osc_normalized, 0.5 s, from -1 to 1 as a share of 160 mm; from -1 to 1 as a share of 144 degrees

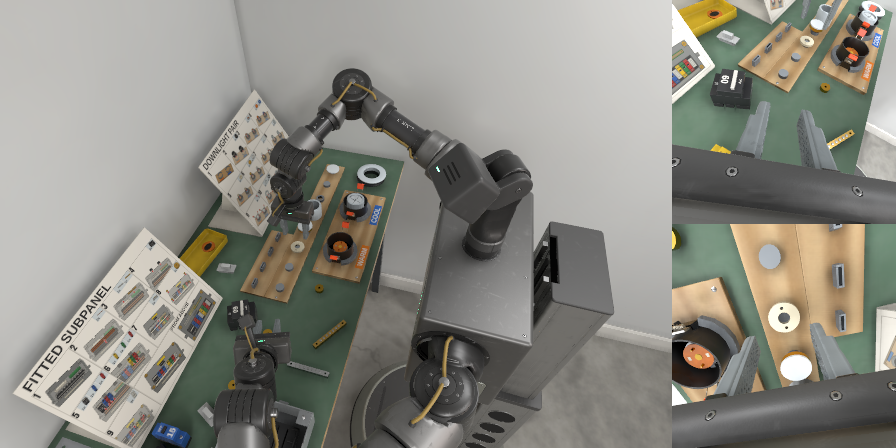R 522 -196 78, 0 1 -100, 100 2 0, 53. L 449 146 160, 30 -78 -54, -93 -36 0, 30. Base. Camera 148 536 1024, 21 -63 -75, -95 -30 -2

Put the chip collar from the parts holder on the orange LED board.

[0.000, 0.003, -0.284, -0.003, -0.001, 0.003, 0.04, 0.000, 0.000, 0.000, 0.000, 0.000, 0.000, 0.46, 0.000, 0.000, 0.000]
